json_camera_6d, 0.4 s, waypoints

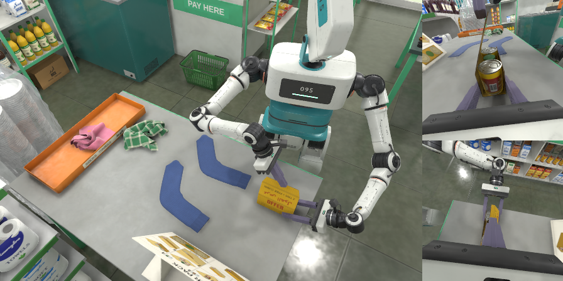R 278 165 1144, 50 74 45, -50 67 -54, 0. L 325 285 1250, -78 -7 62, 50 -68 55, 61. Base. Camera 1172, -4 -65 -76
{"right": {"position": [0.278, 0.165, 1.144], "rotation": [0.708, -0.045, -0.705, -0.499, 0.674, -0.544], "gripper": 0.000}, "left": {"position": [0.325, 0.285, 1.250], "rotation": [-0.385, -0.734, -0.559, 0.495, -0.676, 0.546], "gripper": 0.061}, "base": [0.000, 0.000, 0.000]}

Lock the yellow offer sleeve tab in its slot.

{"right": {"position": [0.309, 0.154, 1.211], "rotation": [0.707, -0.046, -0.705, -0.497, 0.676, -0.543], "gripper": 0.000}, "left": {"position": [0.325, 0.285, 1.250], "rotation": [-0.385, -0.733, -0.560, 0.496, -0.677, 0.545], "gripper": 0.052}, "base": [0.000, 0.000, 0.000]}
